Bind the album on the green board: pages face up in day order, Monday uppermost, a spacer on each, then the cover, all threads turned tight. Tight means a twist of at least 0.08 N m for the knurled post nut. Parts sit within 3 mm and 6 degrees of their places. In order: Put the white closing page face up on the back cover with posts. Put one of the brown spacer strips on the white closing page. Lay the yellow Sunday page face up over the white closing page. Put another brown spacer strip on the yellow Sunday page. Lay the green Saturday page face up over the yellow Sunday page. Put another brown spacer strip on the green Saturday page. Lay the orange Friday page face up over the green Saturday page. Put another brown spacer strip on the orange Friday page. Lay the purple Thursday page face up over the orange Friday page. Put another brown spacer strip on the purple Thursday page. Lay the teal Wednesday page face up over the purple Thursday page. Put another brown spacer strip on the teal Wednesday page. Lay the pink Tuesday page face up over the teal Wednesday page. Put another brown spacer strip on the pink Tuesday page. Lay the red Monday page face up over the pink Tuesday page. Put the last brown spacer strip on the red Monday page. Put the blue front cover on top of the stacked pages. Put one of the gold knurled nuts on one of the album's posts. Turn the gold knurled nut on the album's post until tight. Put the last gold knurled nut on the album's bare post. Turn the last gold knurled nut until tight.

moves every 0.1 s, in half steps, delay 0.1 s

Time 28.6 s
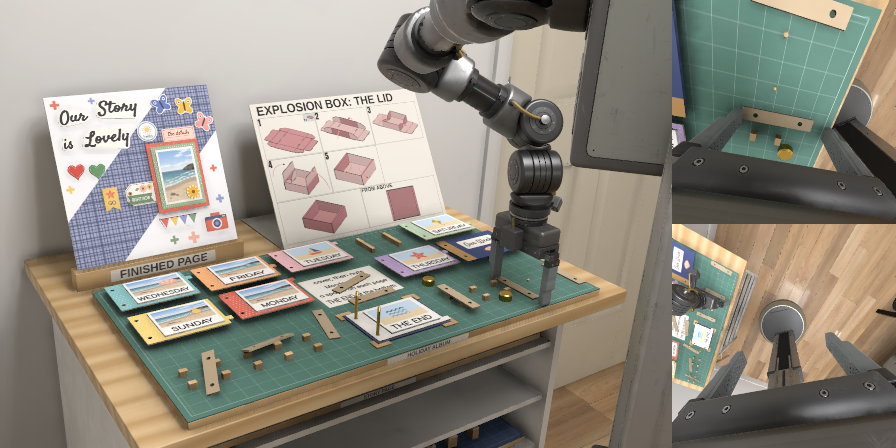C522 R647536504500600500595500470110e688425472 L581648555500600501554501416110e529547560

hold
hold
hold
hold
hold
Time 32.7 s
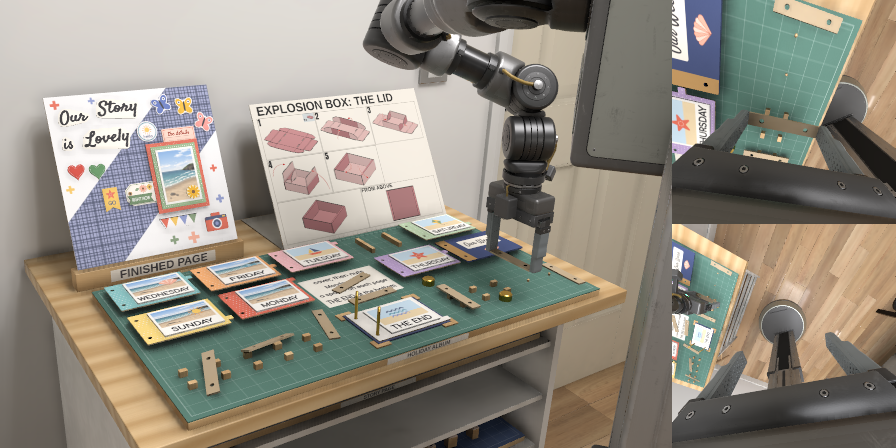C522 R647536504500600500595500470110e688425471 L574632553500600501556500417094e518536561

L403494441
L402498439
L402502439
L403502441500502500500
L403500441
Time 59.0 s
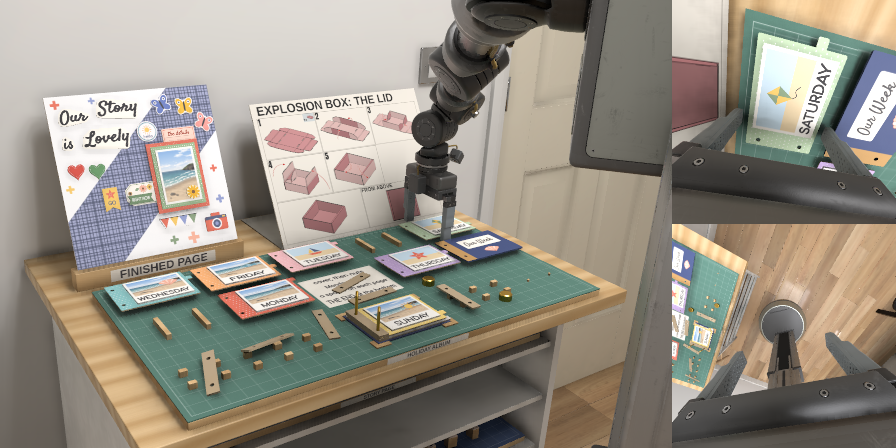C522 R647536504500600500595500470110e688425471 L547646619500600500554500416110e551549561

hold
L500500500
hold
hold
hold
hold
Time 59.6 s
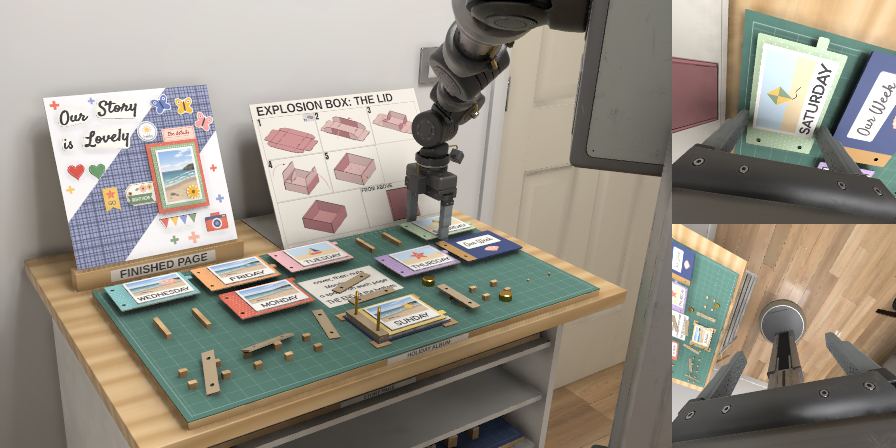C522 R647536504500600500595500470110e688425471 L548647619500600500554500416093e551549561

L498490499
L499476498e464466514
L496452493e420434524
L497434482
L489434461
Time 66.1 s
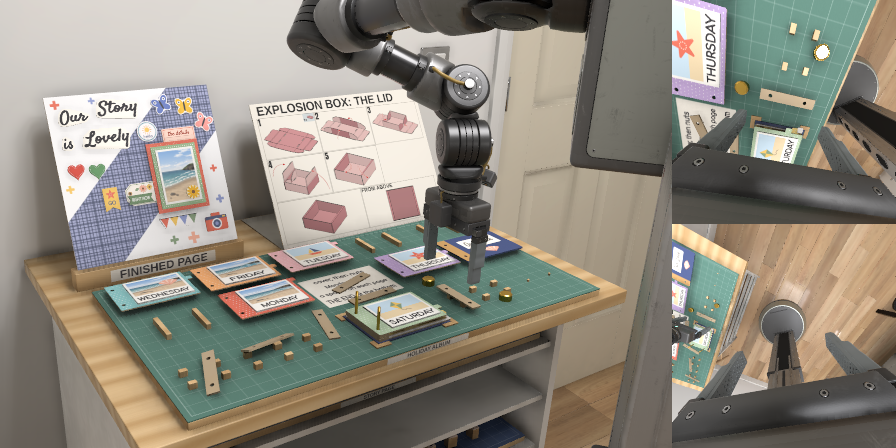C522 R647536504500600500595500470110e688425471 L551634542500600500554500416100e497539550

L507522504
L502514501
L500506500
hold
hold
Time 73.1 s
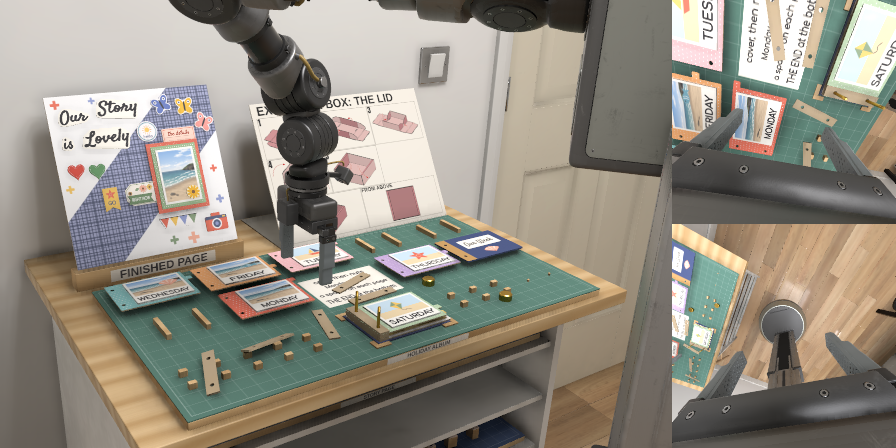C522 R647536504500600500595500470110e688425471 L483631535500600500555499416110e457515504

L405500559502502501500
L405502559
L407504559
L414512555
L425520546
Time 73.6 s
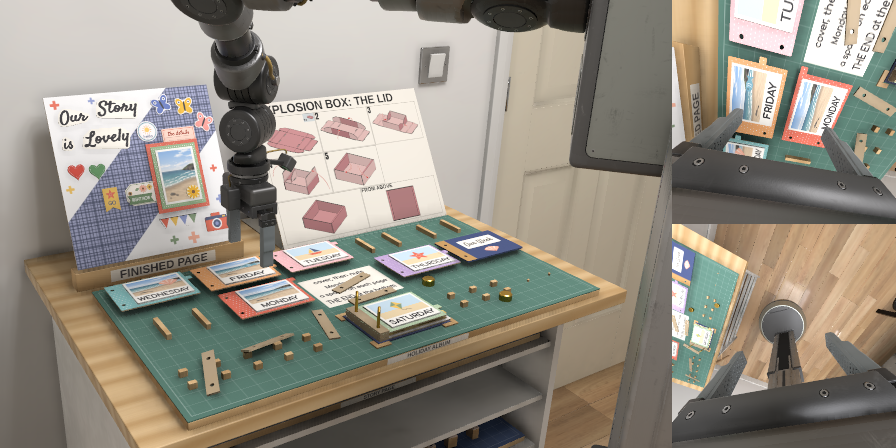C522 R647536504500600500595500470110e688425471 L459631550501600500554500416110e459518509

L451526531
L474528517
L489522507
L496514501
hold
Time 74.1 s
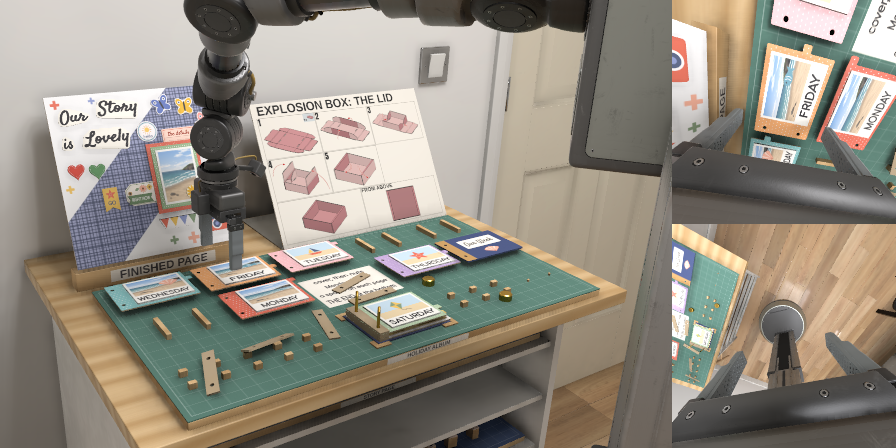C522 R647536504500600500595500470110e688425471 L449638557500600500554500416110e462523514

hold
hold
L501510496
L502522494
L502532494e509514517
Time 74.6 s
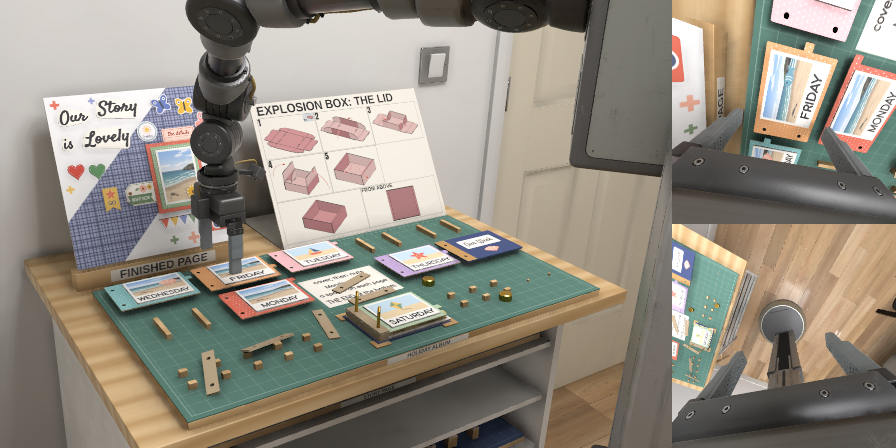C522 R647536504500600500595500470110e688425471 L449640556500600500554500416110e462524515

L503534497
L502528501
L501520498
L500510500
hold
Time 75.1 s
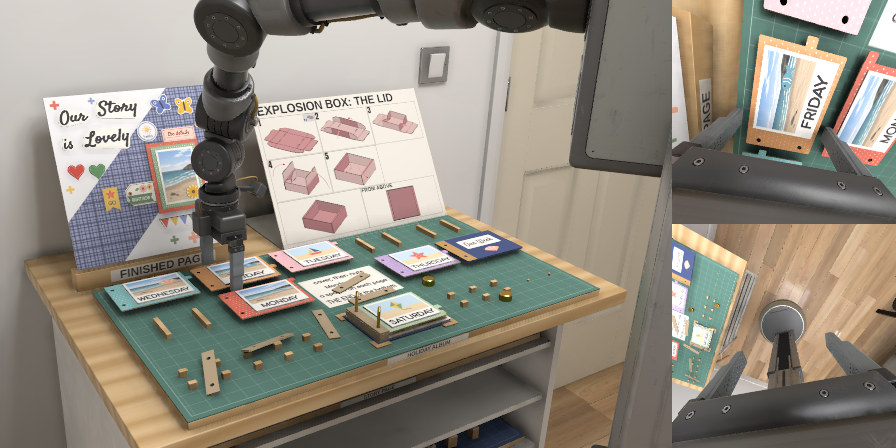C522 R647536504500600500595500470110e688425471 L450647555500600500554500416110e464528518

hold
L500498500500500500478
hold
hold
hold
hold
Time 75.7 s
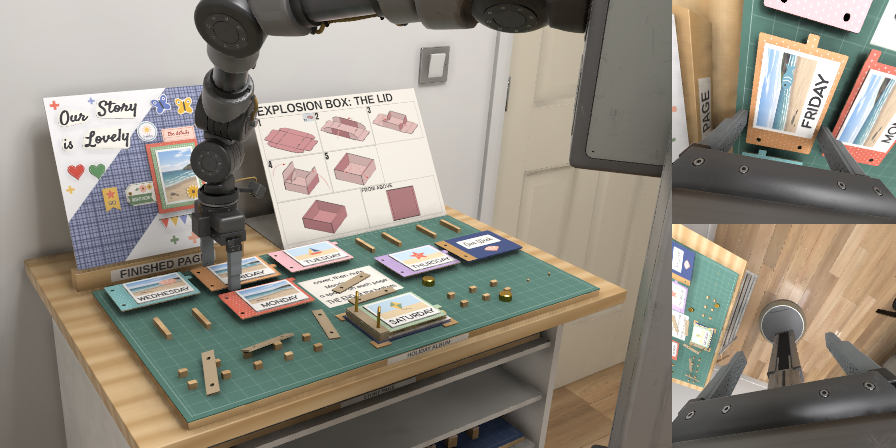C522 R647536504500600500595500470110e688425471 L450646555500600500554500416093e464528518

hold
hold
L502500499
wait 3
L500488500
L500474500
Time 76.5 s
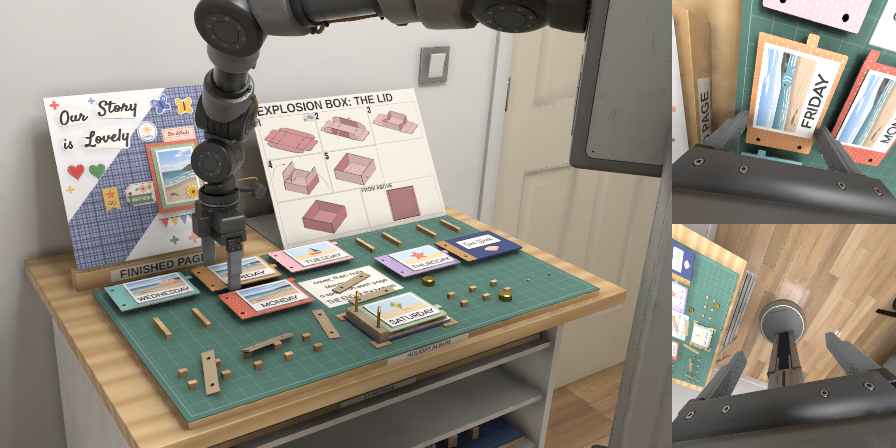C522 R647536504500600500595500470110e688425471 L450646555500600500554500416093e464527518

L505452497
L517436491
L537436482
L557448471
L579468461
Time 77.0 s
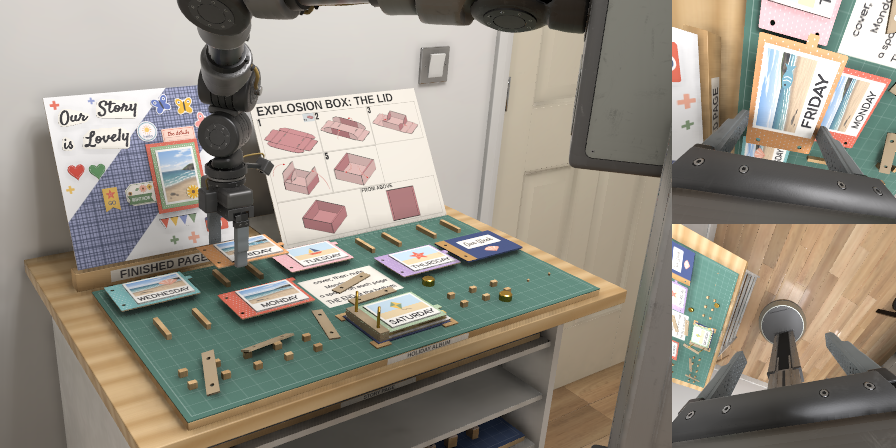C522 R647536504500600500595500470110e688425471 L456632552500600500554501416093e459518509

L589486456
L598496453
L598500453
L601500449
L601500449
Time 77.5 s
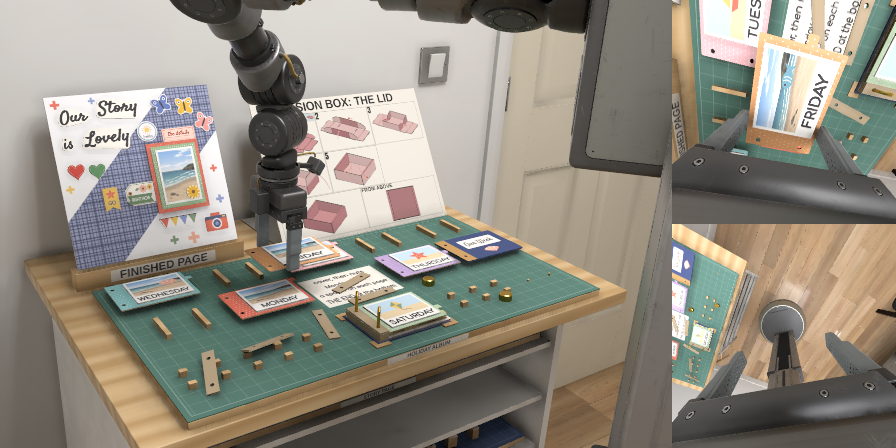C522 R647536504500600500595500470110e688425471 L480631540500600500554501416093e457515505

L601500449
L599500451498498499500
L598500453
L598500453
L591502455
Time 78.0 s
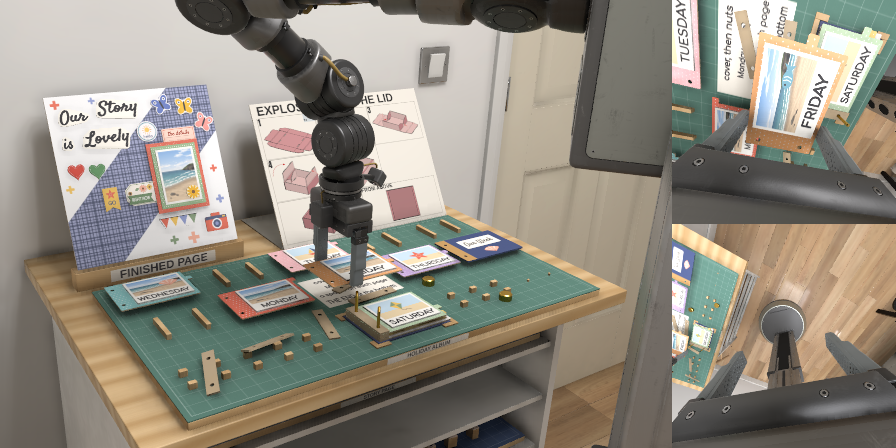C522 R647536504500600500595500470110e688425471 L506631527500600500555500417093e460521512

L579504461e530534553
L557510471
L536514484
L516516490
L505512497
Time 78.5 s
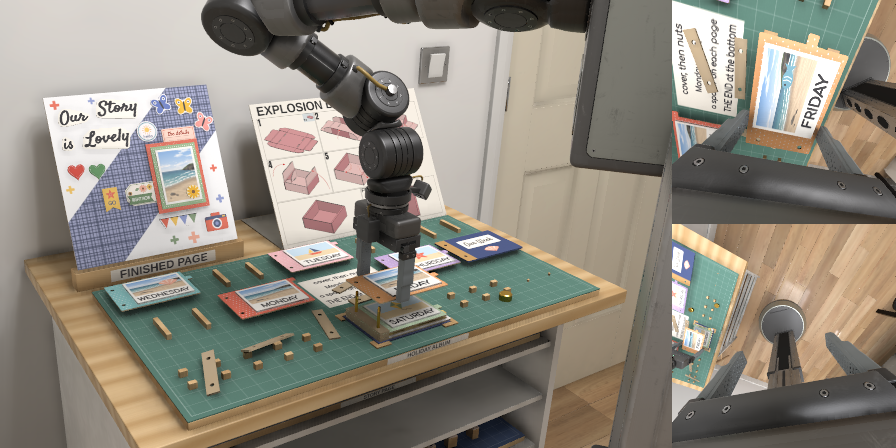C522 R647536504500600500595500470110e688425471 L519633521500600500555500416093e466528522

L500508500
hold
hold
hold
L500502500
L500504500
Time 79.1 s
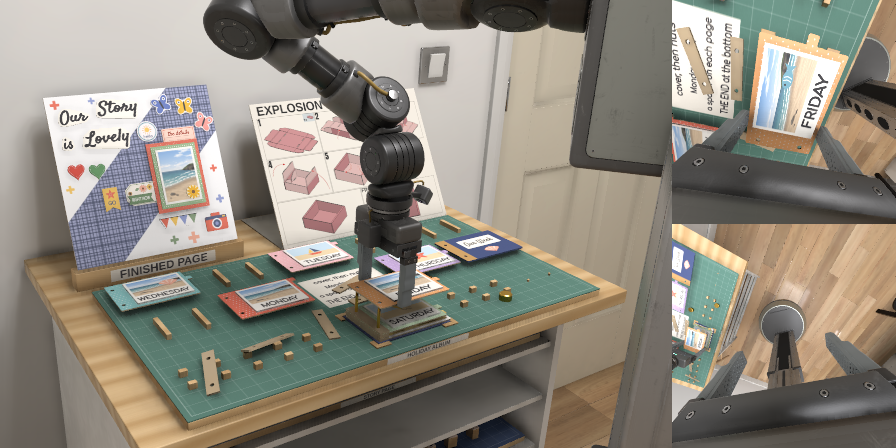C522 R647536504500600500595500470110e688425471 L519634521500600500555500416093e467529522

L500508500
L500512500
L500516500
L500520500
L500524500
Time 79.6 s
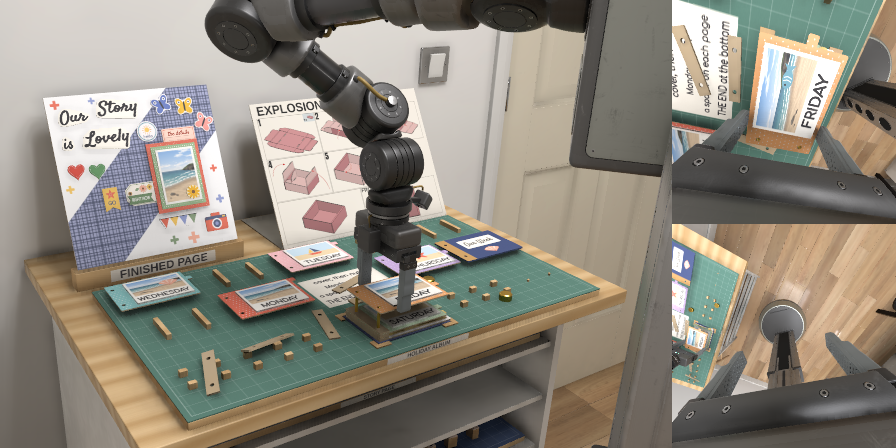C522 R647536504500600500595500470110e688425471 L519637521500600500555500416093e467531522

L501528498
L500528500
L500522500
L500514500
L501508498500500500517
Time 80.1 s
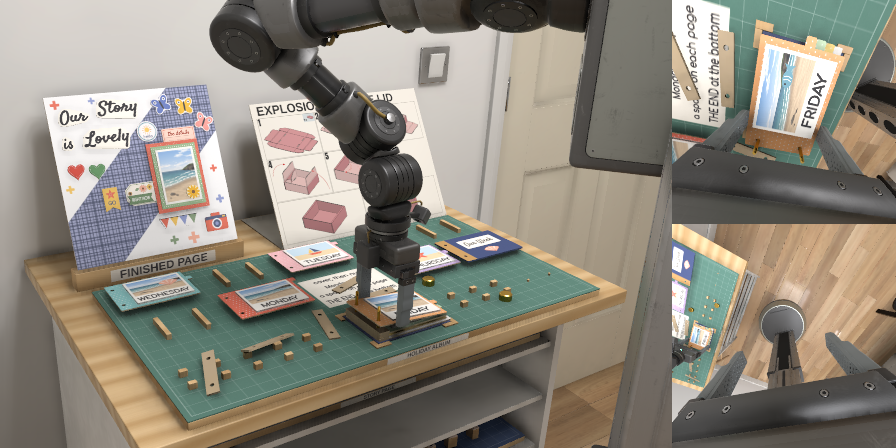C522 R647536504500600500595500470110e688425471 L519644521500600500555500416093e469534523

hold
L500502500
hold
hold
hold
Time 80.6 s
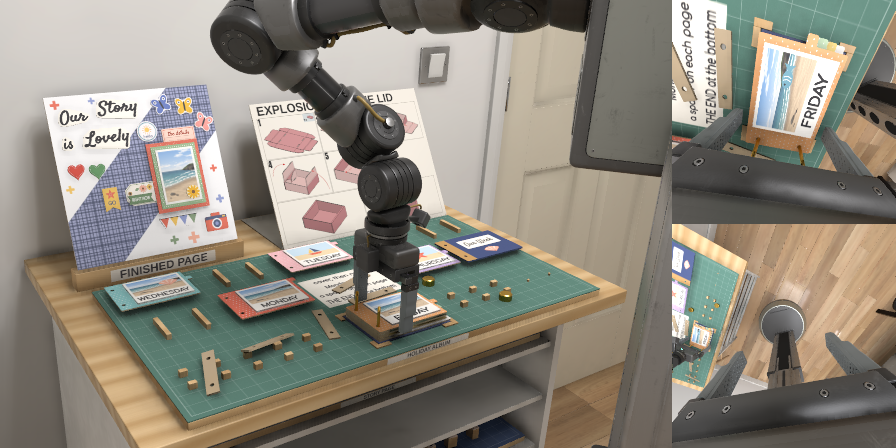C522 R647536504500600500595500470110e688425471 L519644521500600500555500416110e469534523

L500488500
L500474500500498500500
L500466500500490500500
L500466500500482500500
L502470501500472500500
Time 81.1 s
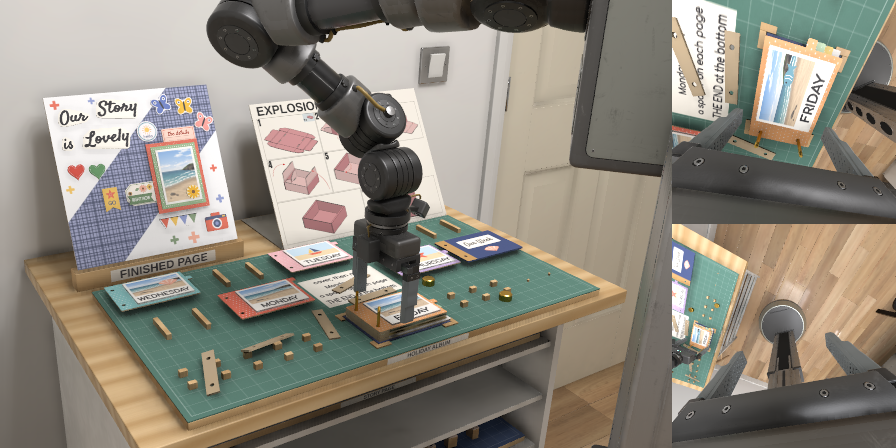C522 R647536504500600500595500470110e688425471 L519638521500600500560500420110e467531522

L501474504500464500500
L500476506500460500500
L498478508499462502500
L498480512499462502500
L499484518500460500500
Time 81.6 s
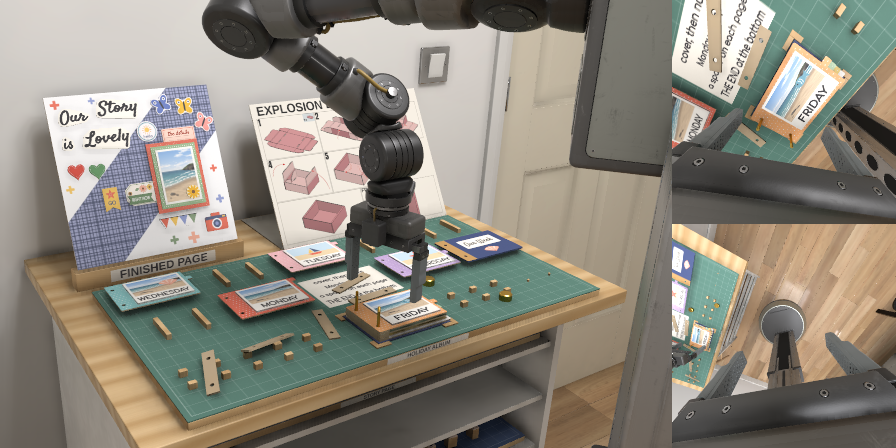C522 R647536504500600500595500470110e688425471 L518632523500600500583500444110e466528521

L498488520500460500500
L495494522500462500500
L497498524500462500500
L496500526500460500500
L497500524500460500500
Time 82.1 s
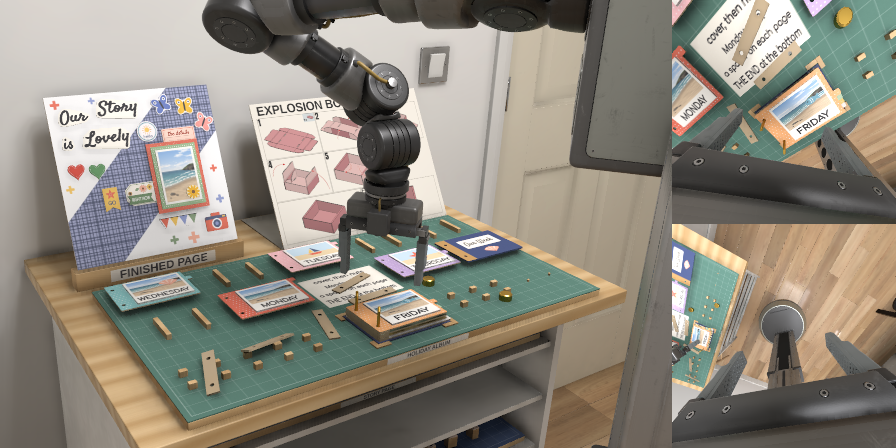C522 R647536504500600500595500470110e688425471 L518631528500600500597500476110e466527522

L497500524500460500500
L499500525500462500500e507494512
L498500527500462500500
L496500526500462500500
L497500524500460500500
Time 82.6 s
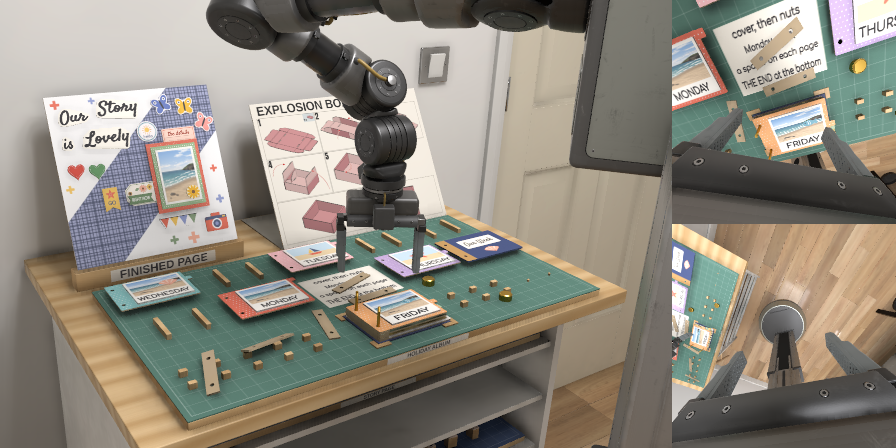C522 R647536504500600500595500470110e688425471 L517631535500600500599500511110e467526524

L497500524500462500500
L497500522500462500500
L497500524500460500500
L497502524500460500500
L497504524499462502500
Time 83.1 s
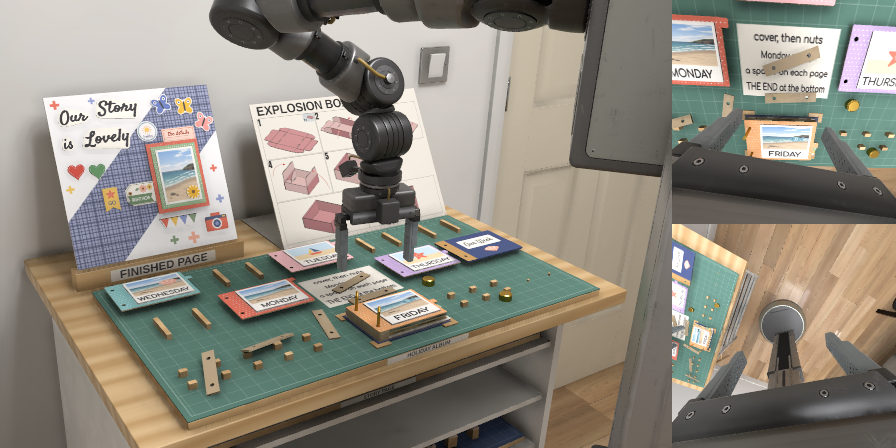C522 R647536504500600500595500470110e688425471 L516631541501600500590499544110e468526525

L497506522499464502500
L498508514500474500500
L500510506500486500500
L499506502500494500500
L500502500
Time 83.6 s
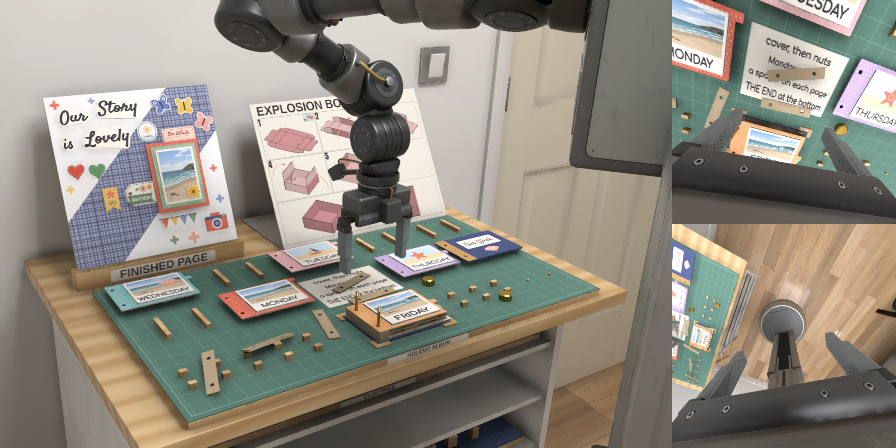C522 R647536504500600500595500470110e688425471 L516633544500600500579500561110e469528527

hold
hold
hold
L500510500
L502522501502502501500
L503542503
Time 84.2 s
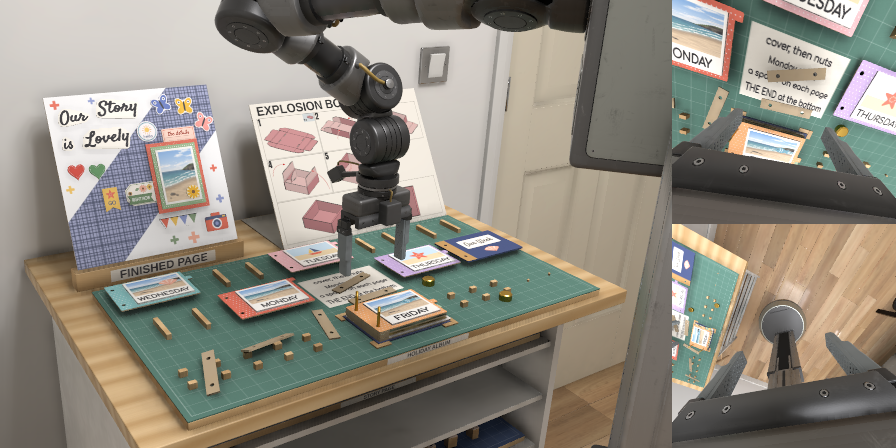C522 R647536504500600500595500470110e688425471 L516635544500600500579500561110e470529527

L503556505500502500500
L503558505
L501546502500502500500
L502530501
L500518500
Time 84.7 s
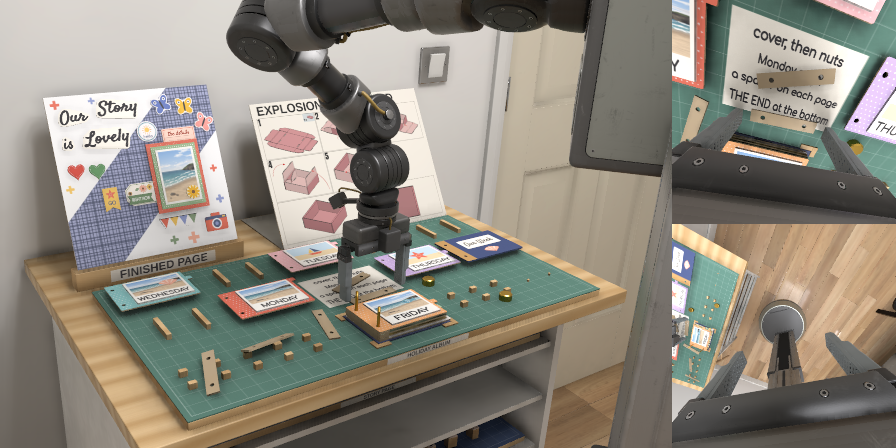C522 R647536504500600500595500470110e688425471 L516647545500600500580500560110e474535530

L501510498
hold
L500500500
L500500500500500500478
hold
hold
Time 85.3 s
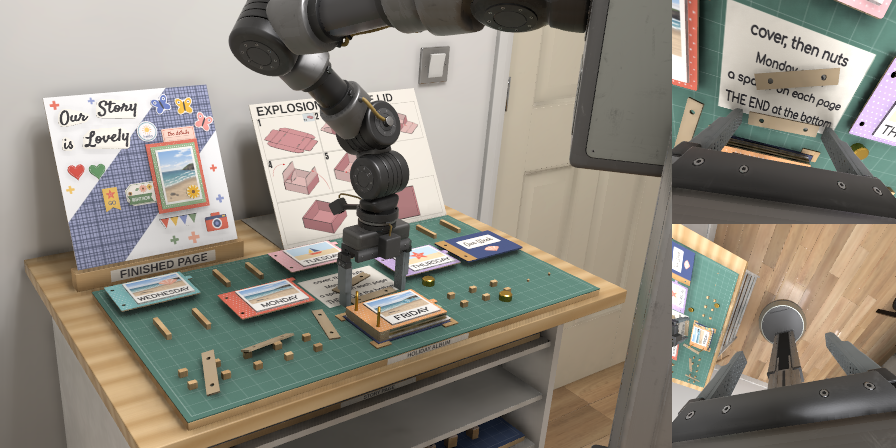C522 R647536504500600500595500470110e688425471 L516649545500600500580500560104e474536530

hold
hold
hold
L500488500
L500474500500502500500
L500464500500512500500
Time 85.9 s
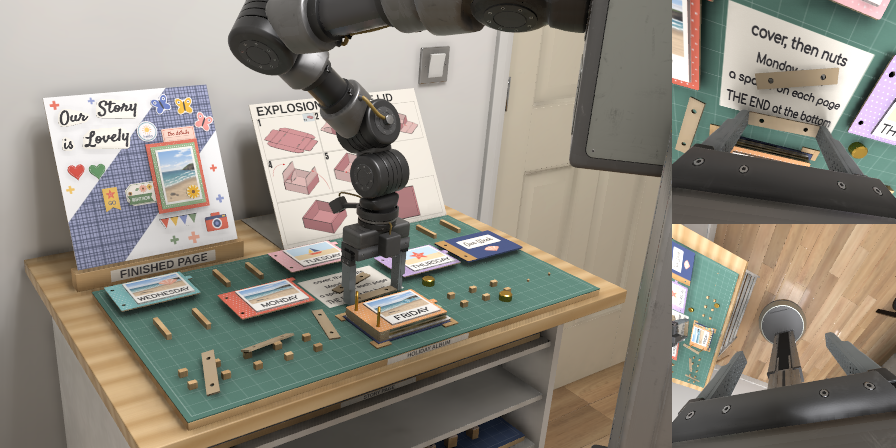C522 R647536504500600500595500470110e688425471 L516646545500600500580500559094e473535529

L500464500500524500500
L501464498500532500500
L501464498500536500500e492476498
L501466498500540500500
L501466498500540500500
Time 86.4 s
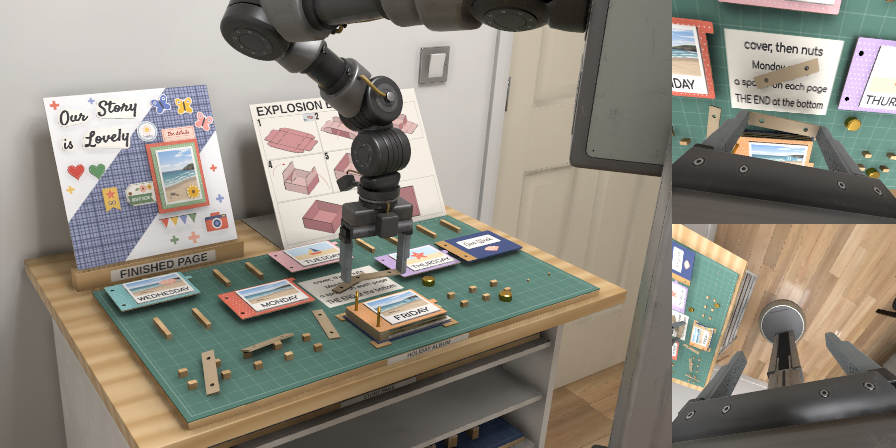C522 R647536504500600500595500470110e688425471 L516637545500600500594500535094e471529528

L500468494500538500500
L500468487500538500500
L496478480500540500500
L496488472500540500500
L495496467500540500500
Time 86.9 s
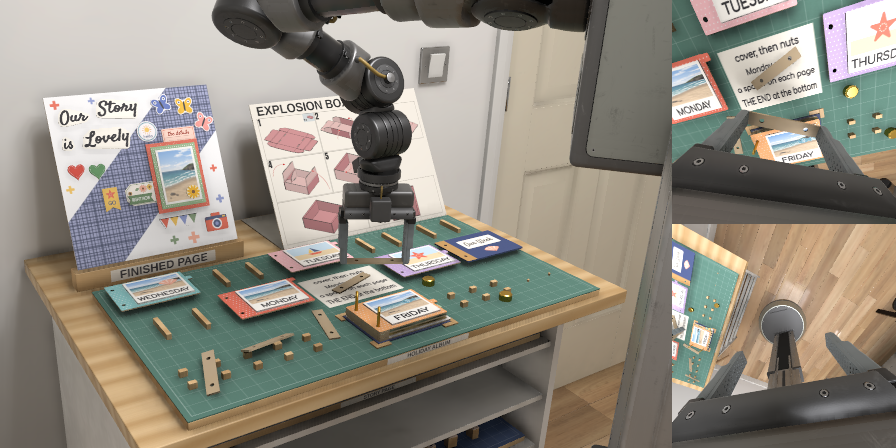C522 R647536504500600500595500470110e688425472 L516631541500600500600500501094e468526525

L496498465500538500500
L496500465498538499500
L496500465500538500500
L496500465500538500500
L496500465500538500500
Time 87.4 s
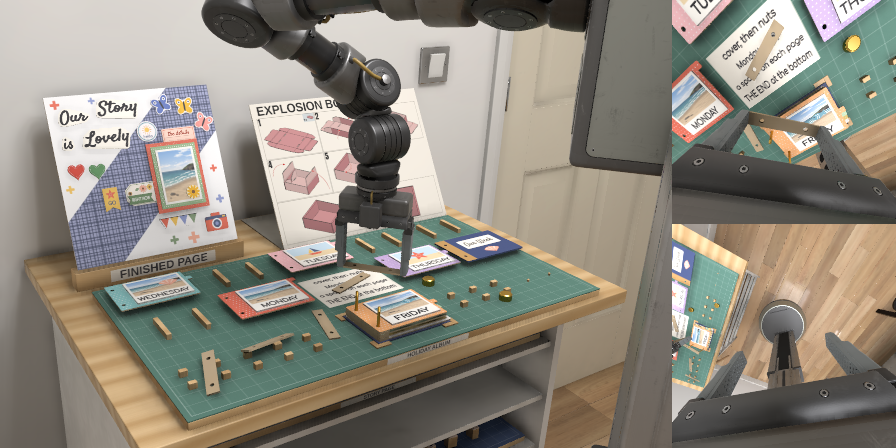C522 R647536504500600500595500470110e688425472 L514631532500600500594500467094e465525521

L498500466500540500500
L496500465500540500500
L496500465500538500500
L496500465500538500500
L496502465500538500500
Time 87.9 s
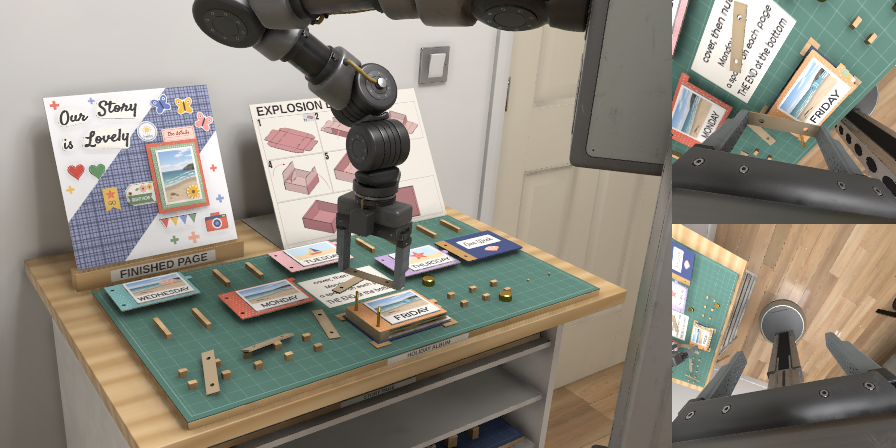C522 R647536504500600500595500470110e688425471 L513631524500600500578500437094e463524517

L495504467500540500500
L495508469500538500500
L497510474500534500500
L499512483498522499500
L500512494500510500500
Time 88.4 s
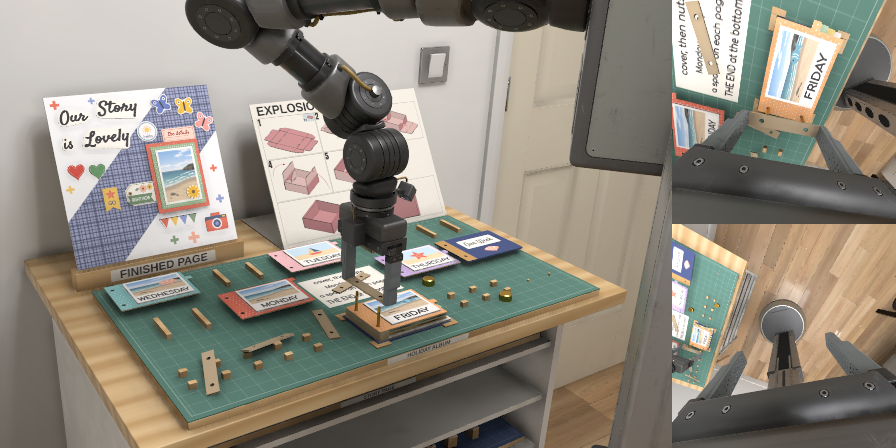C522 R647536504500600500595500470110e688425471 L512633517500600500555500417094e462525515

L500508500500502500500
hold
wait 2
L500502500
L500506500
L500510500
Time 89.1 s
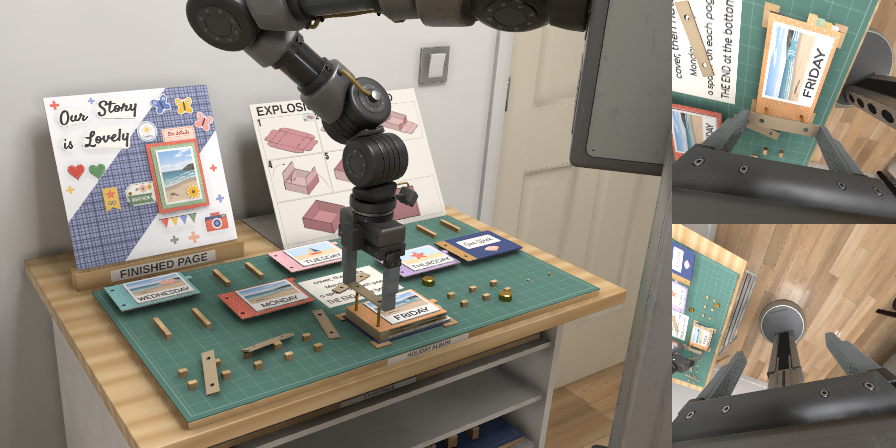C522 R647536504500600500595500470110e688425472 L512634517500600500555500416094e462525515

L500512500
L501520498
L501526498
L500532500e510514516
L500530500
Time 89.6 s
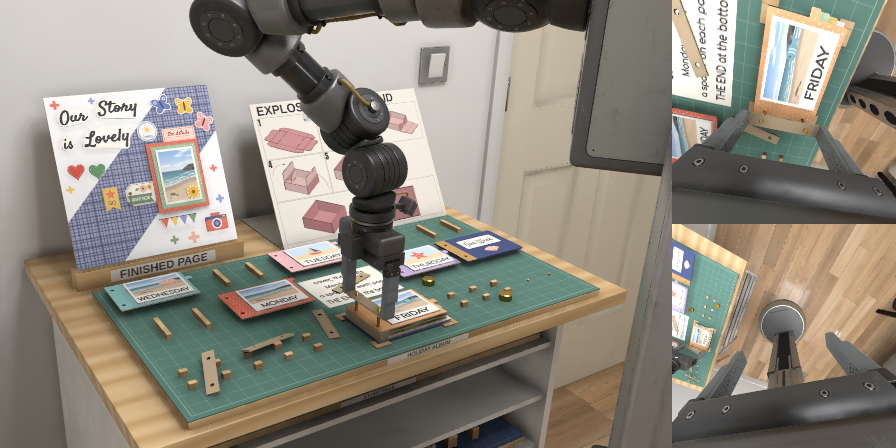C522 R647536504500600500595500470110e688425471 L512639517500600500555500416094e464529517

L499522502
L502514501500500500516
hold
L501502498
hold
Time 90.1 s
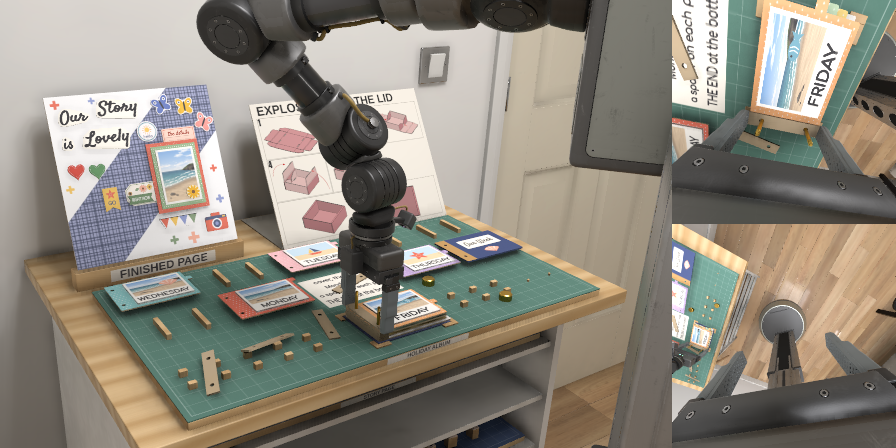C522 R647536504500600500595500470110e688425471 L512644517500600500554500416107e465530519

hold
hold
L500486500
L500472500
L503450505
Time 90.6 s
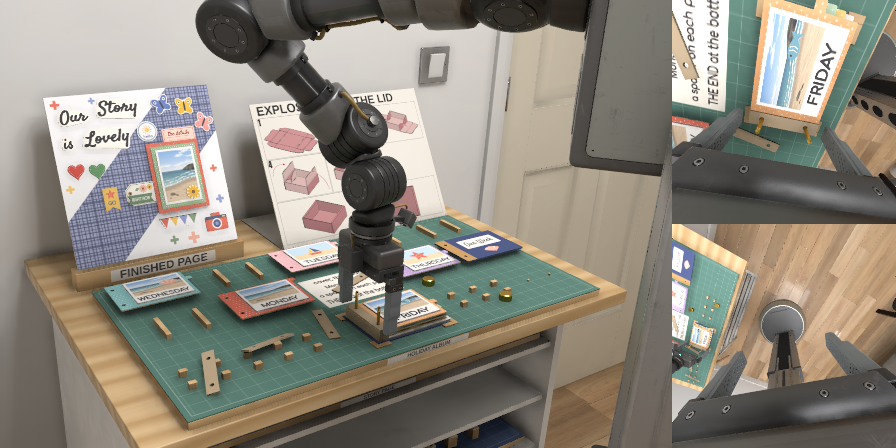C522 R647536504500600500595500470110e688425471 L512641517500600500554500416110e464529518

L508438515
L513448533
L521470555
L532490579
L539498598
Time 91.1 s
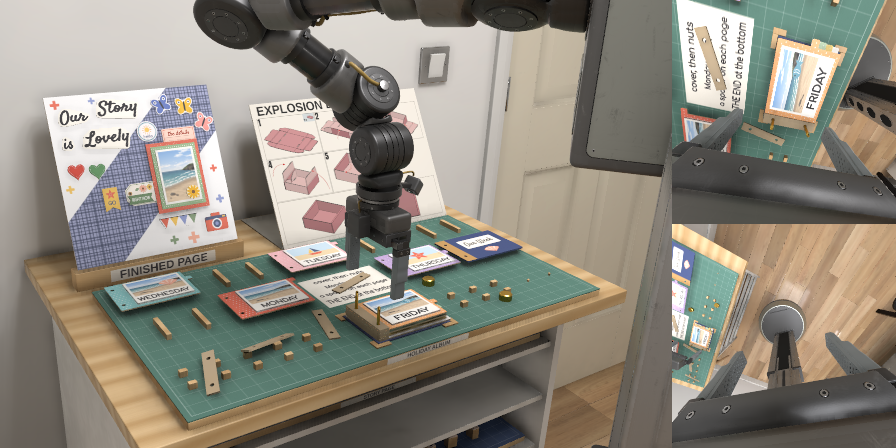C522 R647536504500600500595500470110e688425471 L517631527500600500554500416110e466526521

L543500605
L543500605e550508570
L543498605
L542498603
L542500603
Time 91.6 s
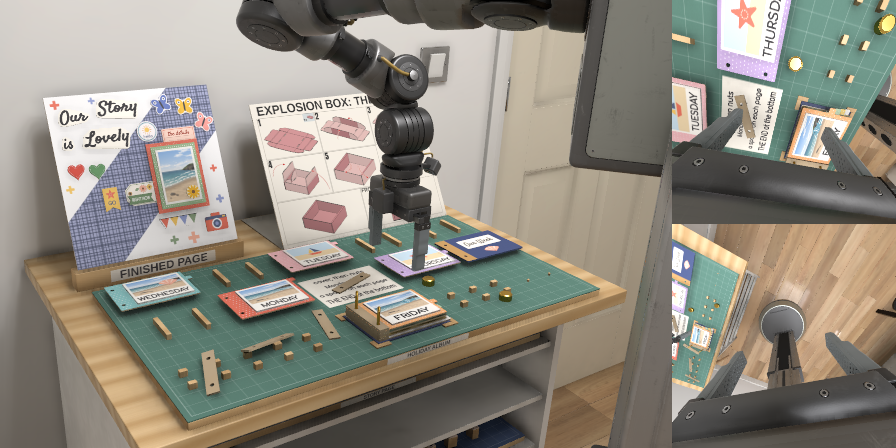C522 R647536504500600500595500470110e688425471 L528631554500600500555500416110e479529538

L542504603
L538512595
L534520581
L523526555
L514528529
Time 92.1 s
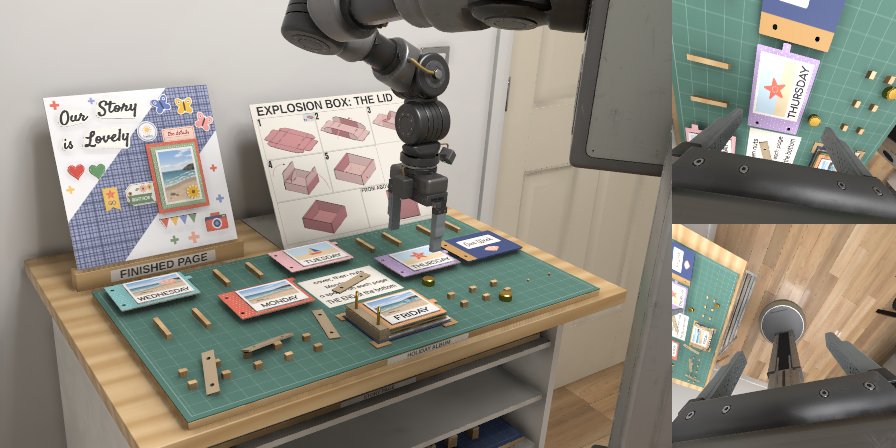C522 R647536504500600500595500470110e688425471 L537635576500600499555499416110e493533549

L503522509
L499514502
hold
L500504500
hold
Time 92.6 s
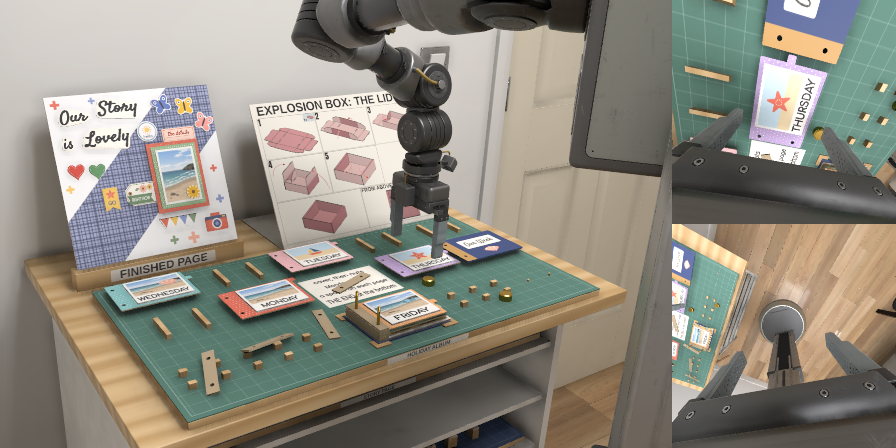C522 R647536504500600500595500470110e688425471 L537638577500600500555500416110e495535550

hold
hold
L500508500
L499520502500502500500
L499532502
